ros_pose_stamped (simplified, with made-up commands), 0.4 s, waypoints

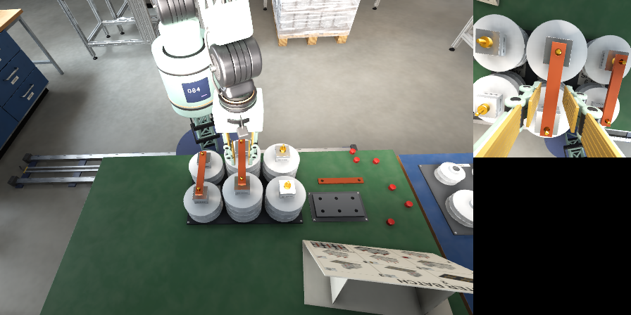R 662 44 234, 0 0 -100, -33 -94 0, 42. Base. Camera 1078 -78 852, -56 14 -82, 32 94 -6
pose: {position: {x: 0.6622, y: 0.0444, z: 0.2341}, orientation: {x: 0.986, y: -0.169, z: 0.000, w: 0.001}}
gripper: {position: 0.0417}
base: {forward: 0.0000, left: 0.0000, turn_left: 0.000}

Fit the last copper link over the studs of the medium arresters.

pose: {position: {x: 0.6701, y: 0.0761, z: 0.2731}, orientation: {x: 0.974, y: -0.225, z: 0.001, w: 0.000}}
base: {forward: 0.0000, left: 0.0001, turn_left: 0.000}
